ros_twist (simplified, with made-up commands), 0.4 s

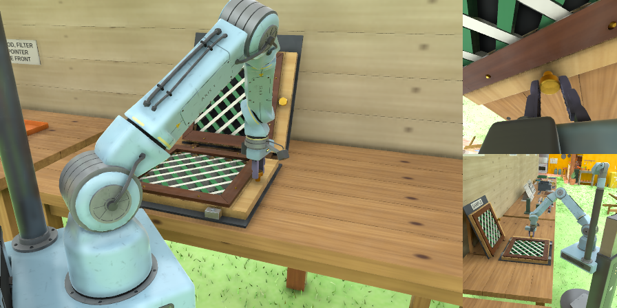R 527 225 63, 1 0 -100, 86 51 1, 28. Base. Camera -24 -606 524, 45 81 -37, 87 -49 0

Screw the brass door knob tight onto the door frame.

twist: {linear: {x: -0.004, y: 0.028, z: -0.003}, angular: {x: 0.02, y: 0.00, z: -2.11}}
gripper: {position: 0.000}
cmd_vel: {linear: {x: 0.000, y: 0.000}, angular: {z: 0.000}}
